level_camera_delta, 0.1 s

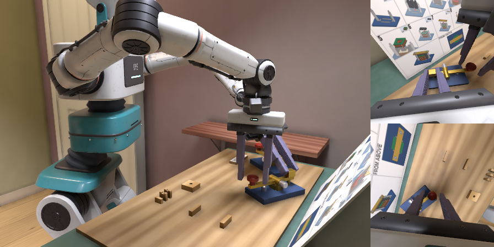R 172 285 663, 1 100 0, -91 1 41, 50. L 282 287 720, 32 65 -69, -91 0 -42, 24. Base. Camera 359, 0 22 98, 100 0 0

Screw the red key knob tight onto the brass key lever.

R500483500500500500500 L500500500500500500521 B500500500
